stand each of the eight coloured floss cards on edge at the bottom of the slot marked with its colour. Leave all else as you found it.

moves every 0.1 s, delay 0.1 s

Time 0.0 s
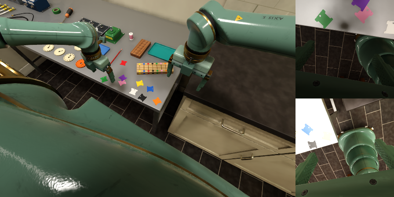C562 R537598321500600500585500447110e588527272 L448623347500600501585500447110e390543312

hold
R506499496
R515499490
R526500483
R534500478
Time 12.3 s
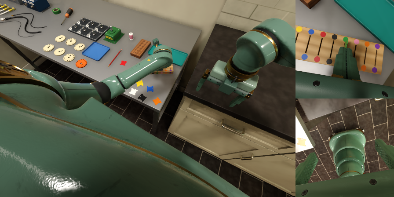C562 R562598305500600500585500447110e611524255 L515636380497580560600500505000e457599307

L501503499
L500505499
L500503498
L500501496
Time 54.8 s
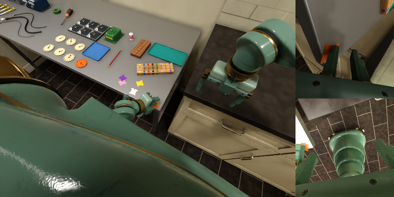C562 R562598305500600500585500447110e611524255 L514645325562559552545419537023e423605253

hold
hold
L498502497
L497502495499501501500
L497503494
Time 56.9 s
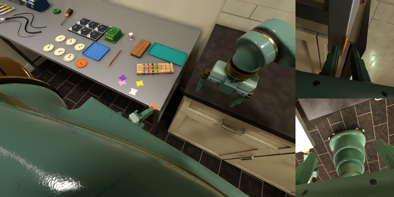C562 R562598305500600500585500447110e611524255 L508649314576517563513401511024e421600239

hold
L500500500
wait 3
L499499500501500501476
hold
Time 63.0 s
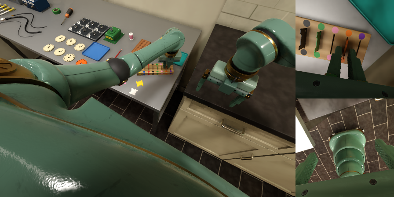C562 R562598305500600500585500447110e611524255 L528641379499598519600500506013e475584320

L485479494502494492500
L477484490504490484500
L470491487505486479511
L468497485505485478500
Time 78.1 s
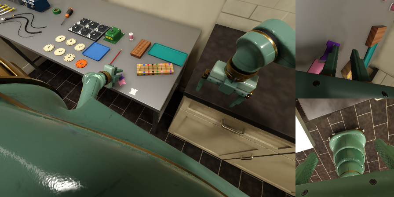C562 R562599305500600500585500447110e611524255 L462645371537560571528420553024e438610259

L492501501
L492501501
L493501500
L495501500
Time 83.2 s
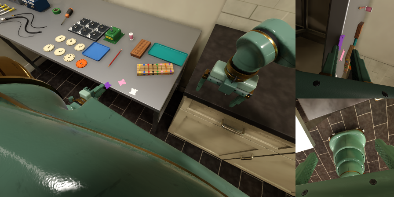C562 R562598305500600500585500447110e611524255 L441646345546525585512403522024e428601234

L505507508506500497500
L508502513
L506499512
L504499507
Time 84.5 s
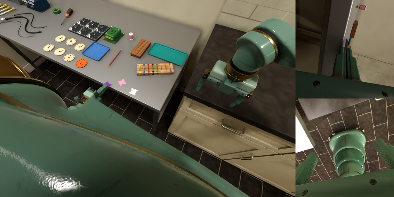C562 R562598305500600500585500447110e611524255 L443648350547517587508401515000e435605240

L507490502498502505500
L514481504496504510500
L521480506495506512500
L525485507495506513500
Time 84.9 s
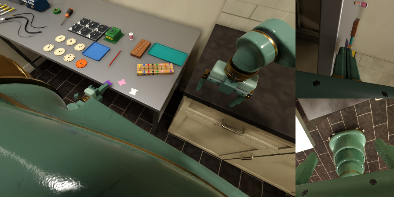C562 R562598305500600500585500447110e611524255 L446644351548523585515403518000e431604238

L527489508495506513500e459487514
L531488508496507513500
L539487509495508515500
L544487512494508518500
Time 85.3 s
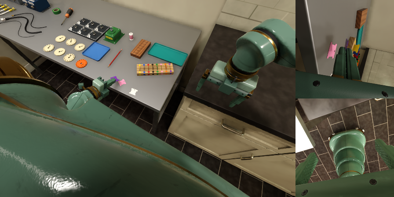C562 R562599305500600500585499447110e611524255 L458639354550538578535409522000e417599243

L548489515492509521500
L551489516491509522500
L554489517491509522500
L554490516492510522500e551511550
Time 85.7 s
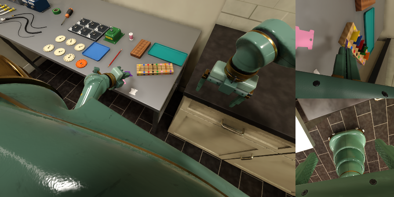C562 R562599305500600500585500447110e611524255 L475634360547556569558422524000e434608254

L555491515492511522500
L555491515492510522500
L556492516492510522500
L555494516492510522500
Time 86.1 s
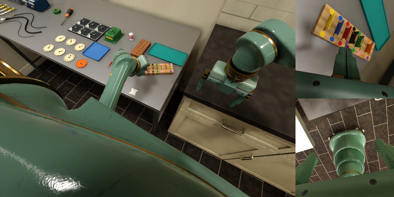C562 R562599305501600500585499447110e611524255 L498631366535576556582447522000e456611275

L555497517491511523500
L554499517491511523500
L547503515492510521500
L535507512494508517500
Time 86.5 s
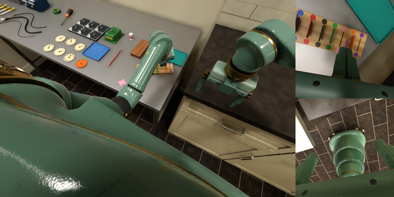C562 R562599305501600500585499447110e611524255 L524629375511591540598483512000e479600295

L521509508497505510500
L511509505
L504508502
hold
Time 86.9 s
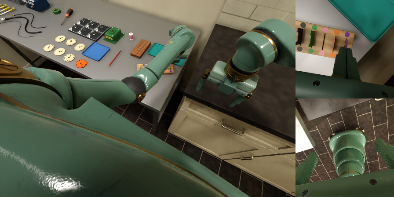C562 R562599305500600500585500447110e611524255 L535633379498594534600501505000e489589306

hold
hold
L499501499499500500500
L499503499
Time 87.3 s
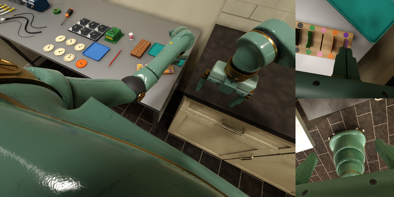C562 R562599305500600500585500447110e611524255 L535634379499594534600500505000e489589306

L500505500
L500506500
L500505500500499500500
L499505499
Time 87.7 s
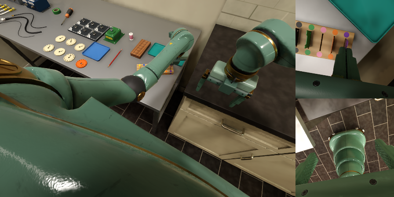C562 R562599305500600500585500447110e611524255 L535636379499594533600500505000e489589306

L500505499
L500506499
L500505499
L499503497
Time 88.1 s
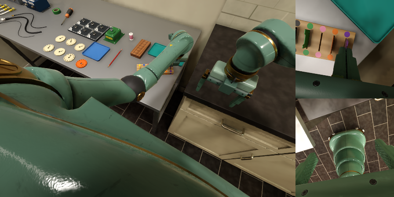C562 R562599305500600500585500447110e611524255 L535638379498594533600500506000e489589306

L500501496499500500500
L500501498495499500500
L500502501492500500500
L500503501493500500500
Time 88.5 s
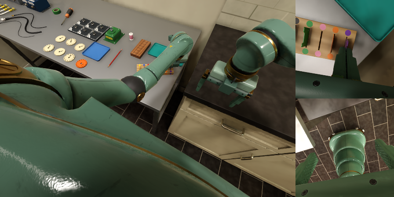C562 R562599305500600500585500447110e611524255 L535639378498595532600500506000e489588307

L499504501495500500500
L500504501
L499505501498500500500
L499505501
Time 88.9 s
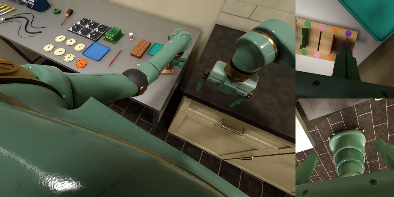C562 R562599305500600500585500447110e611524255 L535641379498597523600501506000e490585310

L499504501499500499500
hold
hold
hold
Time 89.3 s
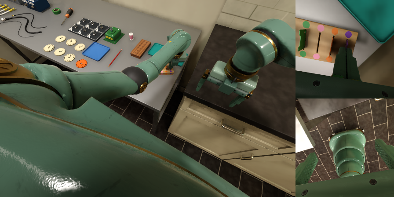C562 R562599305500600500585500447110e611524255 L535642380499598522600500506000e490584311

L500500500
hold
hold
hold
L500500500500500500513
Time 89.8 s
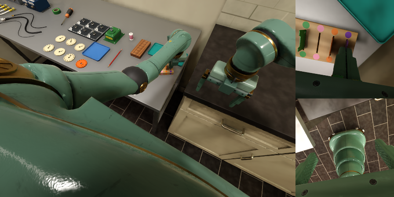C562 R562599305500600500585500447110e611524255 L535642380499598522600500506000e490584311

hold
hold
hold
hold
L499489499
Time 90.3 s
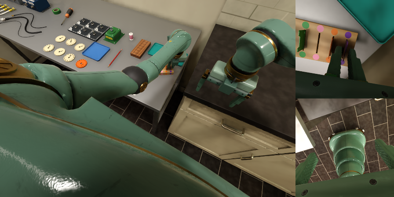C562 R562599305500600500585500447110e611524255 L535642380499598521600500506013e490583311

L498476499
L495460498
L491448497500498499511
L481447495502495494500
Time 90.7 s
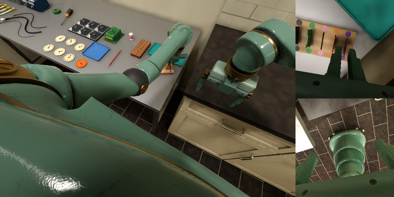C562 R562599305500600500585500447110e611524255 L534633379499598522600500506013e491584309

L469453493503490489500
L456472491505485485500
L448489489506482482500e481531467
L445507488506481480500
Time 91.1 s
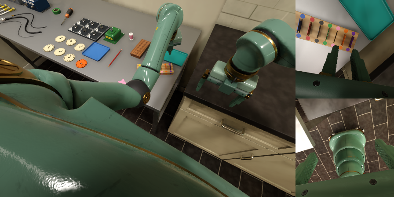C562 R562599305500600500585500447110e611524255 L522615377510596527597484518024e492591300

L446517488506482480500e461534464
L448524488506482481500e448533463
L449528489506482481500
L450530489507483481500e445521455
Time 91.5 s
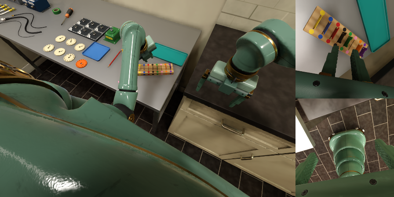C562 R562599305500600500585500447110e611524255 L503619372526588539583459537024e476605285

L451531489507483480500e445514452
L452530489507482479500e455507450
L454529489507481480500e460501453
L462526491506484484500e467498462
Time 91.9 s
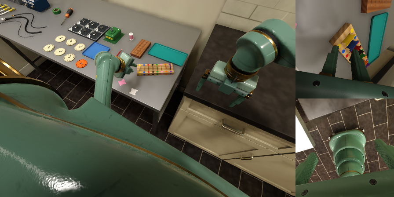C562 R562599305500600500585500447110e611524255 L482631368538574555557434550024e455611266

L472520494505489488500e480496475
L484512496503494493500
hold
L500502499
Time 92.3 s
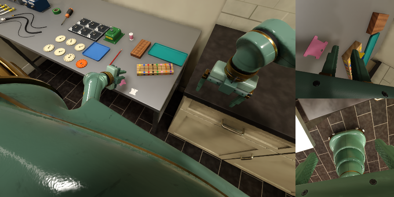C562 R562599305500600500585500447110e611524255 L468641364540561569530420552024e446610254

hold
hold
L500499500e485499501
Le465496503
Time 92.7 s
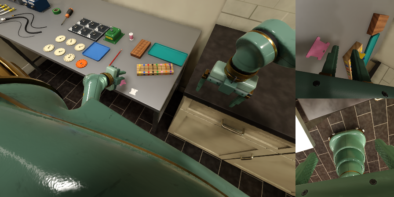C562 R562599305500600500585500447110e611524255 L468642364540560569530420552024e446610254

L499500500e453492506
Le451489509
L499500499e453486512
Le457485514
